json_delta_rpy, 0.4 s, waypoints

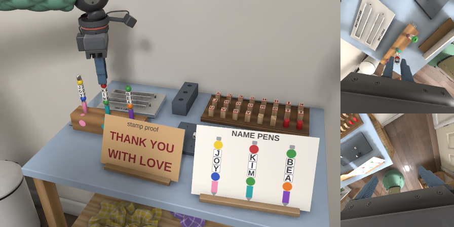R 717 -255 328, 0 0 -100, 0 -100 0, 110. L 727 385 167, 0 0 -100, -79 -61 0, 19. Camera 154 -184 553, 71 46 -54, 52 -85 -3

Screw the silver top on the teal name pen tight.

{"right": {"position": {"x": 0.1, "y": -0.1, "z": 0.0}, "rotation": {"roll": 0.1, "pitch": 0.0, "yaw": 0.0}}, "left": {"position": {"x": -0.7, "y": 0.2, "z": 0.1}, "rotation": {"roll": -0.1, "pitch": 0.0, "yaw": -0.4}, "grip": 0.08}}
